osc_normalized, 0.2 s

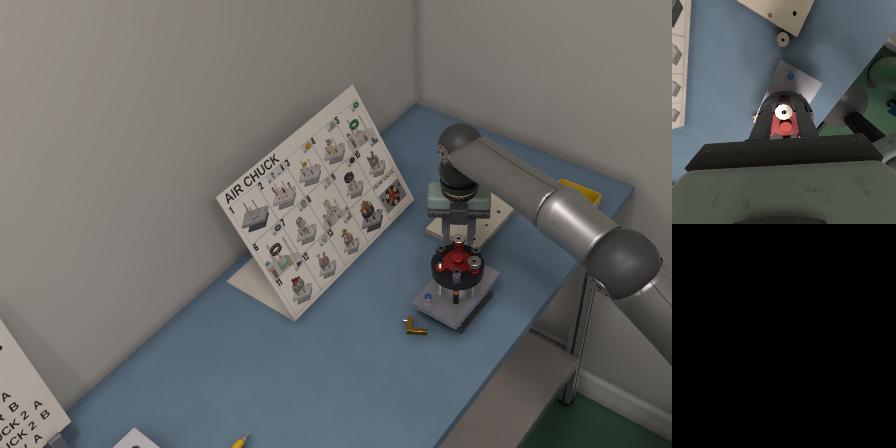R 654 125 152, 0 0 -100, -62 -78 0, 32. Base. Camera -197 790 1256, 64 -31 -70, -51 -85 -9

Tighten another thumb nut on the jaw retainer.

[0.001, 0.000, -0.001, -0.001, -0.001, 0.633, 0.41, 0.000, 0.000, 0.000]
